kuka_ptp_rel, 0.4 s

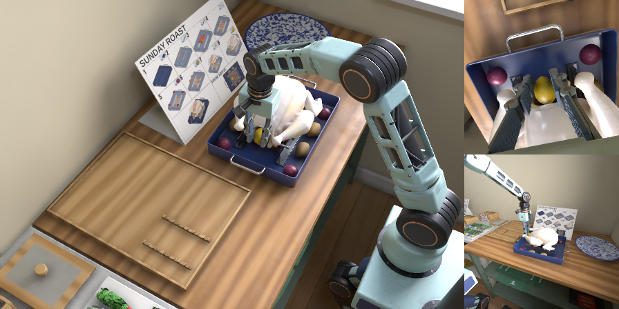R joints 4 29 -16 98 10 54 -118, 509 -145 108, 0 0 -100, 100 5 0, 30. Torso joints 352. Base. Camera 124 677 1148, 31 -55 -78, -87 -49 0

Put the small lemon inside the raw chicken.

PTP_REL {A1 -0.09, A2 0.59, A3 -1.89, A4 -0.64, A5 1.24, A6 0.39, A7 -2.18}
GRIP(26.8)
